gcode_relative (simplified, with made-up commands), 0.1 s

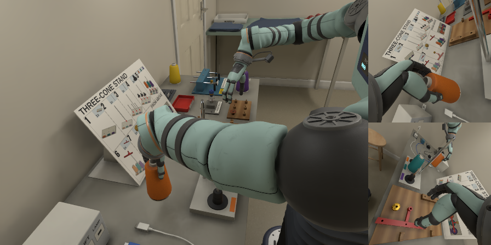R 406 -157 172, -1 0 -100, 49 87 0, 62, tips 13 2 105, 20 76 105, 5 77 105. L 551 235 164, 1 0 -100, -75 66 -1, 44, tips 13 -9 104, 20 -65 105, 5 -65 105. Base. Camera 325 627 587, 28 -78 -55, -95 -29 -7

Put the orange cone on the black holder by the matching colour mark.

T1 G91 G1 X0.0 Y0.0 Z0.0 A0.0 B0.0 C0.0 S62.0
T2 G91 G1 X-18.8 Y-5.0 Z10.7 A0.2 B0.0 C-0.3 S29.0
